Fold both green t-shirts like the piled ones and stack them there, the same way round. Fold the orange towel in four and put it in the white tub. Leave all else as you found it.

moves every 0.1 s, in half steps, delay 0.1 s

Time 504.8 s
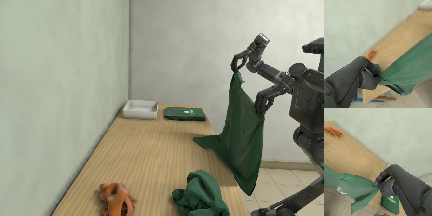C516 R622547631491600501400491504000t510557617i520550623m503563628r487551622l472553609e671543694 L617577513491600500600509496000t515455622i516439625m504440626r487447621l473445609e687549446

hold
hold
hold
hold
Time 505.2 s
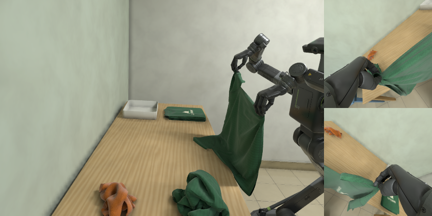C516 R622547631491600501400491504000t510557617i520550623m503563628r487551622l472553609e671543694 L617577513491600500600509496000t515455622i516439625m504440626r487447621l473445609e687549446

hold
hold
hold
hold
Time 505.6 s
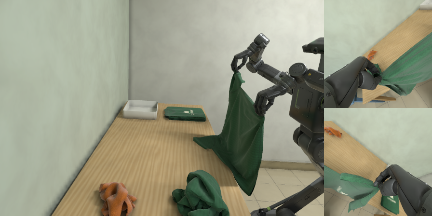C516 R622547631491600501400491504000t510557617i520550623m503563628r487551622l472553609e671543694 L617577513491600500600509496000t515455622i516439625m504440626r487447621l473445609e687549446

hold
hold
hold
hold
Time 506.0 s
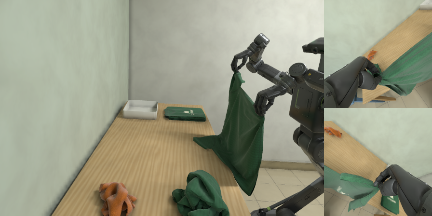C516 R622547631491600501400491504000t510557617i520550623m503563628r487551622l472553609e671543694 L617577513491600500600509496000t515455622i516439625m504440626r487447621l473445609e687549446

hold
hold
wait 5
R499534502e517506517 L500536500
R497572503499500502500e524524528 L497572501499500502500
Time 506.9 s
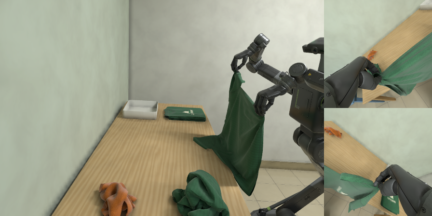C516 R622548631491600501400491504000t510557617i520550623m503563628r487551622l472553609e671543694 L617577513491600500600509496000t515455622i516439625m504440626r487447621l473445609e687549446

R496588505e520538528 L496590501
R495588507499500502500e515540522 L496590501501500503500
R494586504501500503500 L496590499501500504500
R496588505501500503500 L496590499
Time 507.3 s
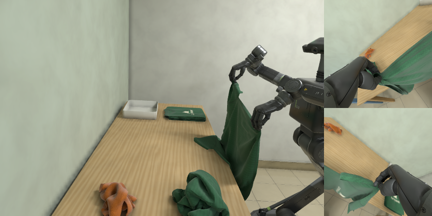C516 R621566632490599500401490504000t510557617i520550623m503563628r487551622l472553609e676549699 L616597513490599501599510496000t515455622i516439625m504440626r487447621l473445609e687555444

R496588505 L496588499
R496588505499502502500 L496590499499500502500
R494586504499502504500 L496588501
R494586504 L496588501501500504500
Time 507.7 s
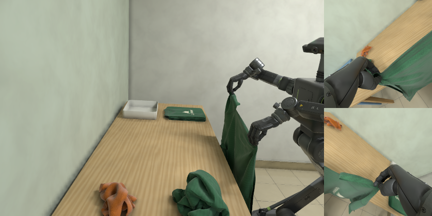C516 R620583633489599501401489505000t510557617i520550623m503563628r487551622l472553609e678558703 L615613513489599500599511495000t515455622i516439625m504440626r487447621l473445609e686561444

R495588507501500503500 L494590498
R496580505501500503500 L496584499
R499550504 L498552499
L500516500499500502500
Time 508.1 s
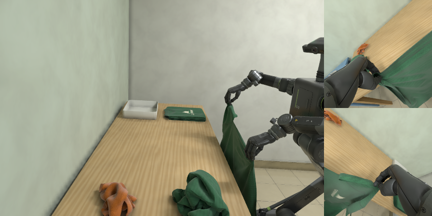C516 R618603633487599501401487505000t510557617i520550623m503563628r487551622l472553609e680567705 L614634513487599501599513495000t515455622i516439625m504440626r487447621l473445609e683566445

hold
hold
R502498501 L501498498
hold
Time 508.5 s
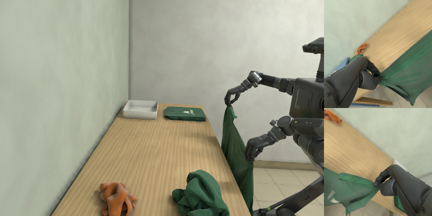C516 R619603633486599501401486505000t510557617i520550623m503563628r487551622l472553609e680568705 L614635513486599501599514495000t515455622i516439625m504440626r487447621l473445609e682567445

hold
hold
hold
hold
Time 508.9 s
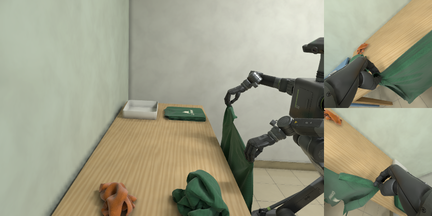C516 R619604633486599501401486505000t510557617i520550623m503563628r487551622l472553609e680568705 L614635512486599501599514495000t515455622i516439625m504440626r487447621l473445609e682567445

hold
hold
hold
hold
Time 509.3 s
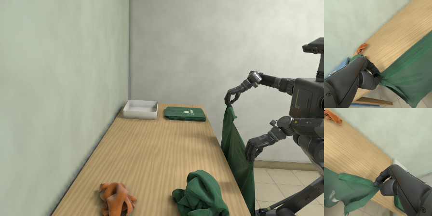C516 R619604633486599501401486505000t510557617i520550623m503563628r487551622l472553609e680568705 L614635512486599501599514495000t515455622i516439625m504440626r487447621l473445609e682567445

hold
hold
hold
hold
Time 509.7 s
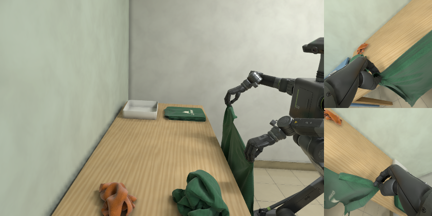C516 R619604633486599501401486505000t510557617i520550623m503563628r487551622l472553609e680568705 L614635512486599501599514495000t515455622i516439625m504440626r487447621l473445609e682567445

hold
hold
hold
hold
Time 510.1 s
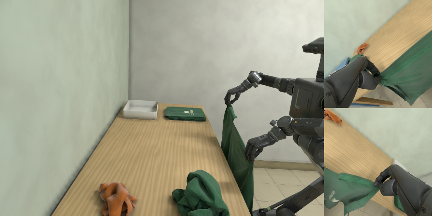C516 R619604633486599501401486505000t510557617i520550623m503563628r487551622l472553609e680568705 L614635512486599501599514495000t515455622i516439625m504440626r487447621l473445609e682567445

hold
hold
hold
hold
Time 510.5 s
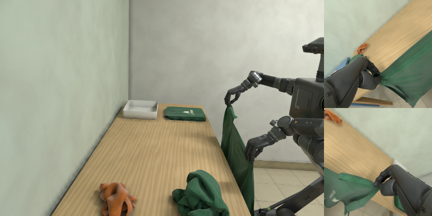C516 R619604633486599501401486505000t510557617i520550623m503563628r487551622l472553609e680568705 L614635512486599501599514495000t515455622i516439625m504440626r487447621l473445609e682567445

hold
hold
hold
hold
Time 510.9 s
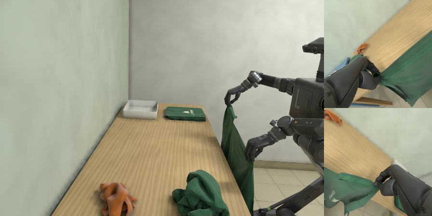C516 R619604633486599501401486505000t510557617i520550623m503563628r487551622l472553609e680568705 L614635512486599501599514495000t515455622i516439625m504440626r487447621l473445609e682567445

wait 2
R476512502501500503500 L493506502499500502500
R453524502500500506500 L485512501501500504500
R442532503500500506500 L480516502501500504500
R442532503499500508500 L481516500501500504500
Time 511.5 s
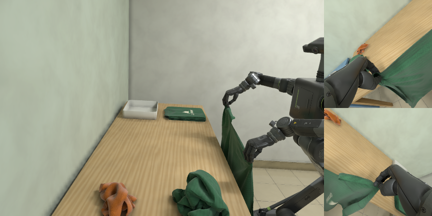C516 R614606634485599501401485505000t510557617i520550623m503563628r487551622l472553609e679570704 L612636513485599501599515495000t515455622i516439625m504440626r487447621l473445609e681567445

R444532502501500509500 L483516500501500504500
R444532502501500509500 L483516500500500506500
R444530502501500509500 L483516500
R444532504499500508500e480514485 L483516500501500504500
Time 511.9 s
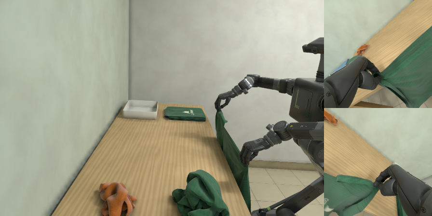C516 R603612634480598501402480505000t510557617i520550623m503563628r487551622l472553609e675574702 L608639513482598501598518495000t515455622i516439625m504440626r487447621l473445609e678568447

R444544504499500508500 L480518502501500504500
R446556504501500509500 L477520500500500506500
R446564502501500509500 L474520502
R444562502499500508500 L476518502499500504500
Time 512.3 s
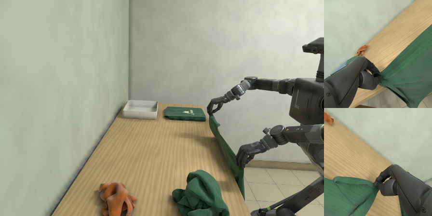C516 R589623634474597501403474504000t510557617i520550623m503563628r487551622l472553609e671578698 L603644513479598501598521495000t515455622i516439625m504440626r487447621l473445609e675570448

R444564504499500508500 L476520502499500504500
R444564504501500509500e476532472 L476520502501500504500
R444564502501502509500e475532470 L477520500501498504500
R451558502501502509500e479532469 L478518501e480506510
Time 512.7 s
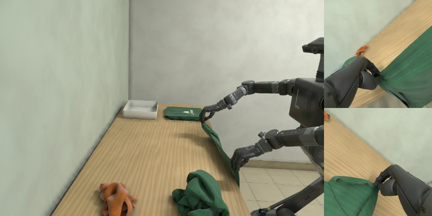C516 R577637635470595501405470504000t510557617i520550623m503563628r487551622l472553609e666586693 L598649513476597501597524495000t515455622i516439625m504440626r487447621l473445609e670573451

R470536502 L487510500499500502500e486502510
Le494498504
hold
hold
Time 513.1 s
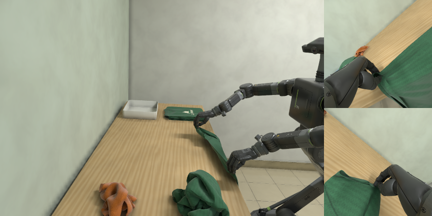C516 R569645635466594502406466505000t510557617i520550623m503563628r487551622l472553609e663590689 L594652513475597501597525495000t515455622i516439625m504440626r487447621l473445609e668573453

R501498503
L500498500
B504500500
L502498501 B513500500
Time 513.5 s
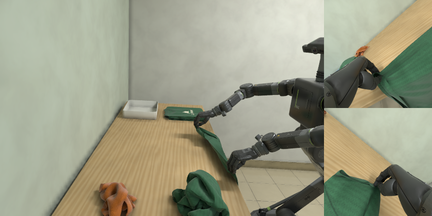C516 R570645635466594502406466505000t510557617i520550623m503563628r487551622l472553609e663590689 L594652513475597501597525495000t515455622i516439625m504440626r487447621l473445609e668573453

B523500500
L494502500500500500500 B532500500
B540500500
B547500500
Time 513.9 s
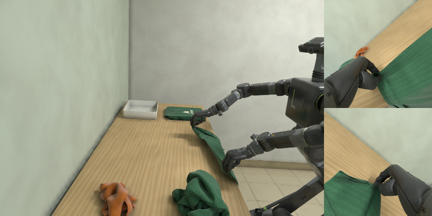C516 R561644635466594502406466505000t510557617i520550623m503563628r487551622l472553609e654590689 L586651514474597501597526495000t515455622i516439625m504440626r487447621l473445609e659573453

B553500500
B557500500
B559500500
B559499500
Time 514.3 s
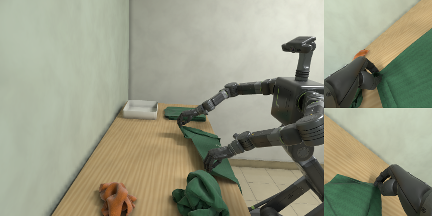C516 R538645636466594502406466505000t510557617i520550623m503563628r487551622l472553609e631590691 L563652515474597501597526495000t515455622i516439625m504440626r487447621l473445609e636573454

B560499500
B557500501
B553500500
B547500500
